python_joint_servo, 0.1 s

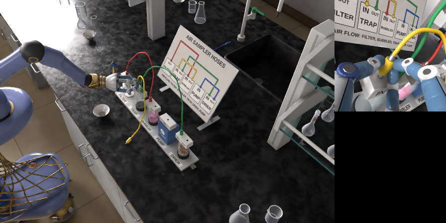R joints 34 51 19 106 16 -64 69, 688 -292 997, 81 -58 -9, -58 -81 1, 10, tips 0 -16 149, 8 8 147, -6 9 147. Torso joints 542. Base. Camera 124 -1348 2152, 38 53 -76, 81 -58 0
arm.servo_j([0.591, 0.883, 0.325, 1.844, 0.284, -1.112, 1.203])
arm.gripper.move(0.010)
arm.move_thumb(0.000, -0.016, 0.149)
arm.move_index(0.008, 0.008, 0.147)
arm.move_middle(-0.006, 0.009, 0.147)
torso.move(0.542)
base.move(0.000, 0.000, 0.000)

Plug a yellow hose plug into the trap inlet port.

arm.servo_j([0.583, 0.873, 0.316, 1.836, 0.308, -1.068, 1.162])
arm.gripper.move(0.009)
arm.move_thumb(0.000, 0.014, 0.131)
arm.move_index(0.007, -0.009, 0.142)
arm.move_middle(0.001, -0.013, 0.138)
